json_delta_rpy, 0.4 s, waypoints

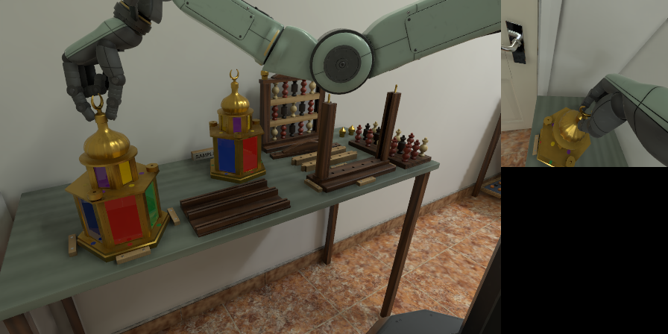R 854 -212 275, 5 19 -98, 97 -23 0, 5, tips 13 38 148, 26 70 150, 8 54 84, -13 50 75. Base. Camera 679 383 423, -16 -89 -43, -98 19 -1

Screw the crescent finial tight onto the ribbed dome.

{"arm": {"position": {"x": -0.8, "y": -0.1, "z": 1.3}, "rotation": {"roll": -0.7, "pitch": 0.2, "yaw": -0.1}, "grip": 0.07, "thumb": {"thumb_x": 7.8, "thumb_y": -3.4, "thumb_z": -0.7}, "index": {"index_x": -5.2, "index_y": 4.7, "index_z": 0.1}, "middle": {"middle_x": 0.0, "middle_y": -0.1, "middle_z": -0.8}, "ring": {"ring_x": 0.0, "ring_y": 0.0, "ring_z": -0.8}}, "base": {"forward": 0.2, "left": 0.0, "turn_left": 0.0}}
